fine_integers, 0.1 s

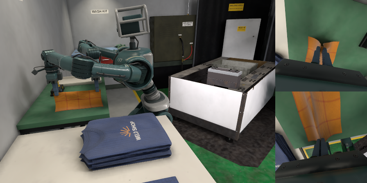R 273 129 83, 1 -2 -100, 1 -100 2, 2. L 496 132 88, 1 0 -100, 0 -100 0, 9. Base. Camera 228 1164 455, -17 -91 -36, -98 20 -4
27291,12881,8284,31194,161,151,224,49604,13182,8758,-31376,-36,-104,939,0,0,0

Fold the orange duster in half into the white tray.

26121,12528,12384,31612,1402,156,0,48452,14564,12957,-30974,-1250,70,496,3,3,0
